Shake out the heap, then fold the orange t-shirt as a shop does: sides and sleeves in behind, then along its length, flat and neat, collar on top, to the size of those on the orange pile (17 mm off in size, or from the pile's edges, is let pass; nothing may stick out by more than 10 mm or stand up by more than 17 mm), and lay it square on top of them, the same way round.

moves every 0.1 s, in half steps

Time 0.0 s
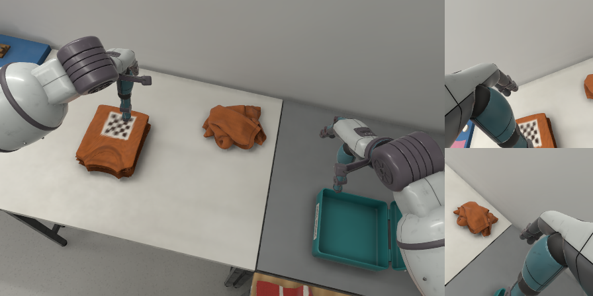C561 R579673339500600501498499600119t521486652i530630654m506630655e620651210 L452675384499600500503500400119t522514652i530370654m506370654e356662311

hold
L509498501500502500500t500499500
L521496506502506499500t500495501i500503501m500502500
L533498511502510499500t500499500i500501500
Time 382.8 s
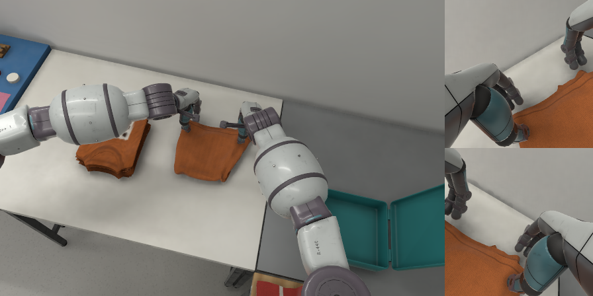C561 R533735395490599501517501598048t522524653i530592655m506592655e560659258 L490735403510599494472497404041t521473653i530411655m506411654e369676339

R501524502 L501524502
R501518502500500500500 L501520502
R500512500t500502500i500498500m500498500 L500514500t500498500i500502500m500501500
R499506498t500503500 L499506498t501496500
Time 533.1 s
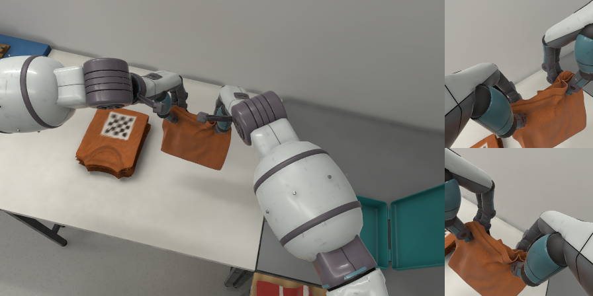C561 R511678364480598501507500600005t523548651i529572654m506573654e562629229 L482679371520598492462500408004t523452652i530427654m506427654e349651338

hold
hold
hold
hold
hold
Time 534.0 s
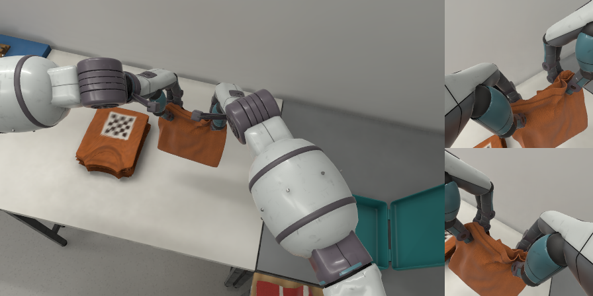C561 R508678366479598503507498600005t523548651i529572654m506573654e560627231 L479679373520598494463502407004t523452652i530427654m506427654e345652338

R462494525506502498500 L460496525506498498500e461498497
R458492528508502500500 L458498528505498496500e455500497
R456492528508500500500 L456498528507498496500
R453492529508500500500 L455498529508498498500
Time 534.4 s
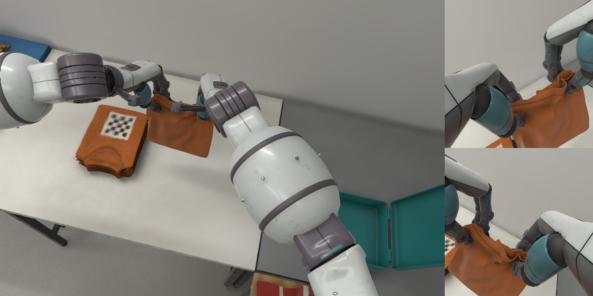C561 R500676372480598508509494599005t523548651i529572654m506573654e556622237 L471678379522598498464507407004t523452652i530427654m506427654e336652337

R453494531510502499500e480484529 L453500529508498498500
R455494531510502499500 L453498531508498498500
R456496528508502500500 L457498530508498498500
R458496528508502500500 L460498527505498496500e462504493
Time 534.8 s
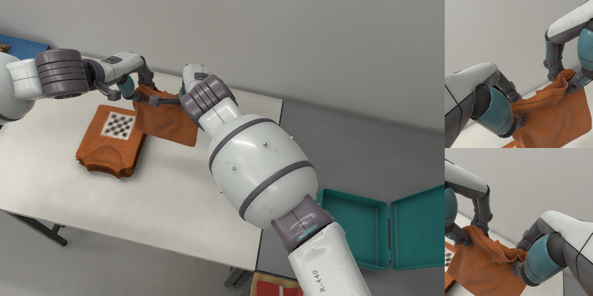C561 R490675379481597514509488599005t523548651i529572654m506573654e551618244 L461678386524597505465513407004t523452651i530427654m506427654e327655336

R462500526508502500500 L460502527507498496500e460506492
R462500526509502501500 L460502527508498498500e460510492
R461500529508502500500 L461504529508498498500e464512492
R460504531510502499500t501520493 L460504531508498498500e462512491
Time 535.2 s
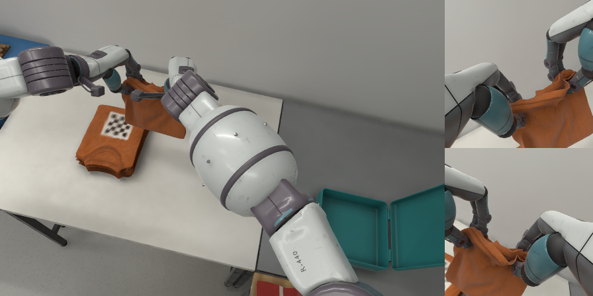C561 R480675386481596521511481598005t523548651i529573654m506573654e546614250 L451678392526596511467519407004t523452651i530427654m506427654e318657335

R458506532510502499500 L458506532510498497500
R458506532510502499500 L458510532510498497500
R458502534510502499500i500483494m500491496 L458508534509498495500
R458506532510502499500e485510538 L458510534509498495500
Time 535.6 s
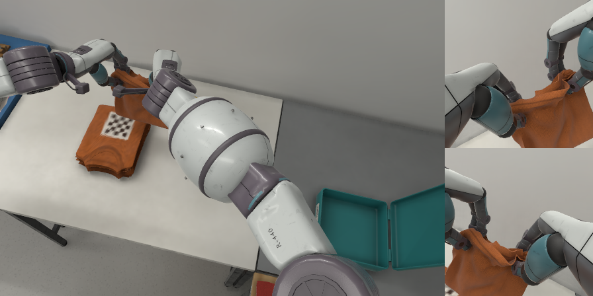C561 R472675393482595527512475596004t523548652i529573654m506573655e540611258 L443680399528595517469525408004t523452651i530427654m506427654e310660333

R460508531511502501500e495528539 L460508531509498495500
R463508530511502501500t501520492m501491496e493524538 L460510531510498497500
R465506530510502499500e493526538 L463512530508498498500
R465504528510502499500e495532537 L465508528507498496500
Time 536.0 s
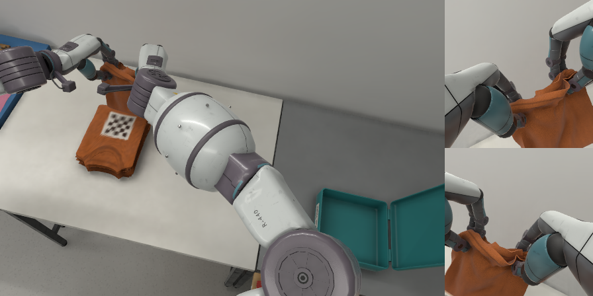C561 R462677400483592534513468594004t523548652i530573655m505573654e538616266 L433682407531592524471533410004t523451651i530427654m506427654e303664330

R468508527508502500500e492528534 L468510527507498496500
R472506523508502500500e488516529 L470508524508498498500
R475504520508502500500e491514524 L475506520506498498500
R478504517506500500500e494520523 L478506517506500498500
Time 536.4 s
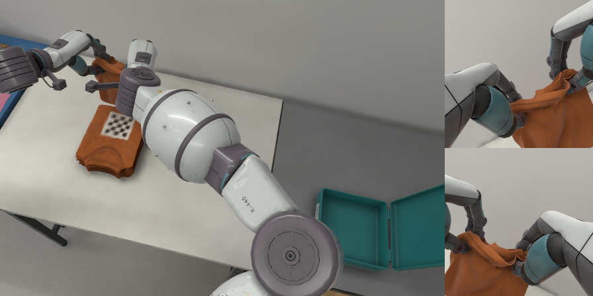C561 R456678406484590540515462591004t523548652i530573655m506573654e535621273 L427683413532590528473538411004t523451651i530427654m506427654e298667329

R485504511504500501500e500524519 L483506514504500499500
R490502509e502522514 L488502510
R495502506502500499500e502514508 L495500504502500499500
R498500501502500499500e501508504
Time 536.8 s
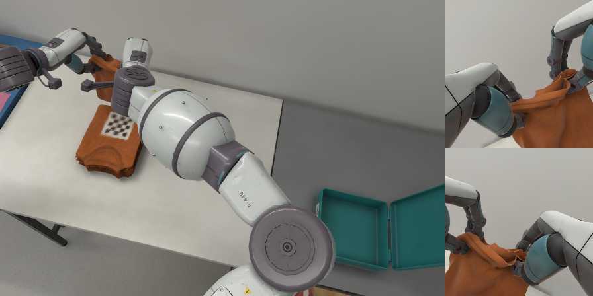C561 R453679408484590541515461591004t523548652i530573655m506573654e535625276 L424684415533590530473539412004t523451651i530427654m506427654e296668328

hold
L500500500
hold
hold
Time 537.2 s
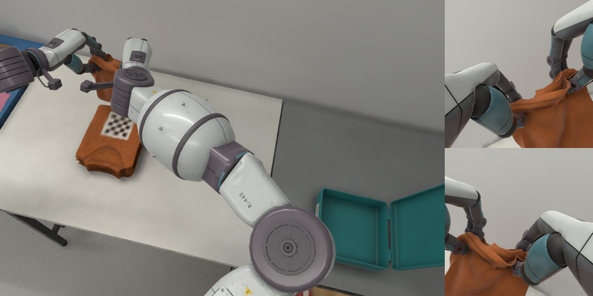C561 R453678408484589542515460591004t523548652i530573655m506573654e536625276 L424684415533589530473540412004t523451651i530427654m506427654e296668328

hold
R500500500
hold
hold
hold
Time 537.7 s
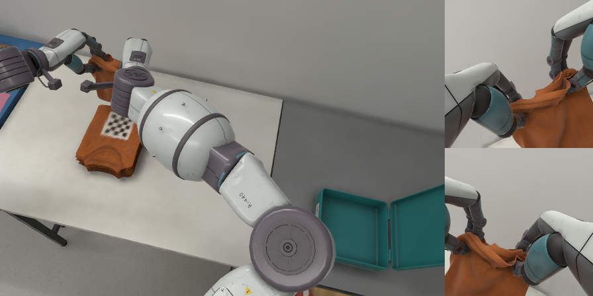C561 R453679408484589542515460591004t523548652i530573655m506573654e536625276 L424684415533589530473540412004t523451651i530427654m506427654e296668328

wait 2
R499502504 L499502504
R499504509 L499504509502498499500
R500508513502500499500 L500508513
R499510517504502499500 L498510515502500499500
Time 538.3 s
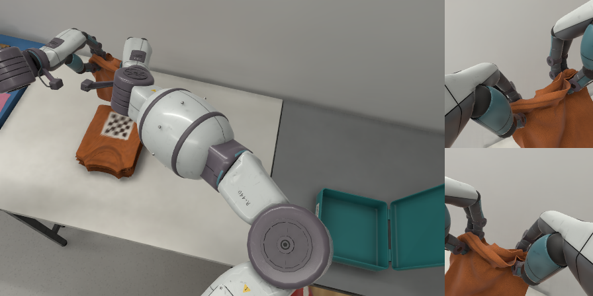C561 R453679409484589542515460590004t523548652i530573655m506573654e535626277 L424685416533589531474540412004t523451651i530427654m506427654e296669328

R500510519504502501500 L499512517504500499500
R497510518504500501500 L498512520
R498512515 L497512518503498497500e503504501
R498512515504502499500 L498510515
